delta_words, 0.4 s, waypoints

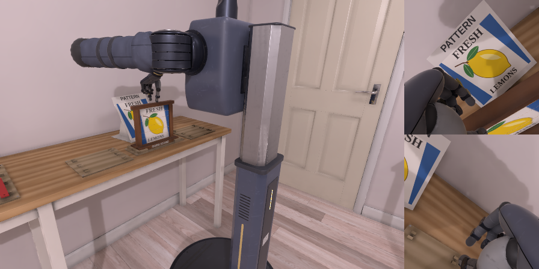R -56 163 1304, -1 100 0, -74 -1 67, 6, tips 15 32 124, 16 61 125, 6 44 74, -10 40 66, -21 39 59. L -236 192 1087, 0 100 0, 74 0 -67, 21, tips 15 -22 124, 15 -72 125, 7 -43 74, -10 -40 66, -22 -40 59. Base. Camera 435, 1 33 95, 100 -2 0

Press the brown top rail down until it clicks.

R right 0i500500500m500500500r500500500l500500500 L down 16 open 1t500500500i500500500m500500500r500500500l500500500 B500500500
